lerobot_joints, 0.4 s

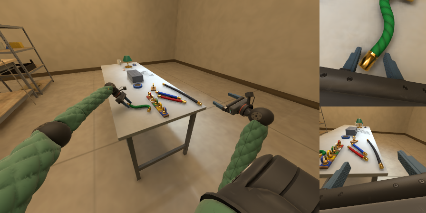R joints 2 15 67 139 62 -78 141, 437 -679 213, 98 -16 -7, -13 -94 30, 110. L joints 77 -3 -73 37 -76 82 -88, 968 -220 24, -25 -55 -80, -85 52 -10, 52. Torso joints 545. Camera 138 -50 543, 72 -42 -56, -50 -86 0
{"right_j1.pos": 2.5, "right_j2.pos": 15.0, "right_j3.pos": 67.5, "right_j4.pos": 138.9, "right_j5.pos": 61.5, "right_j6.pos": -77.6, "right_j7.pos": 141.0, "right_grip.pos": 100, "left_j1.pos": 77.4, "left_j2.pos": -2.9, "left_j3.pos": -72.8, "left_j4.pos": 37.3, "left_j5.pos": -75.5, "left_j6.pos": 81.7, "left_j7.pos": -88.0, "left_grip.pos": 47, "t1.pos": 545.2}

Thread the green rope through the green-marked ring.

{"right_j1.pos": 2.5, "right_j2.pos": 15.0, "right_j3.pos": 67.5, "right_j4.pos": 138.9, "right_j5.pos": 61.6, "right_j6.pos": -77.6, "right_j7.pos": 141.0, "right_grip.pos": 100, "left_j1.pos": 78.2, "left_j2.pos": 1.1, "left_j3.pos": -72.4, "left_j4.pos": 45.0, "left_j5.pos": -76.1, "left_j6.pos": 77.4, "left_j7.pos": -76.6, "left_grip.pos": 47, "t1.pos": 545.1}
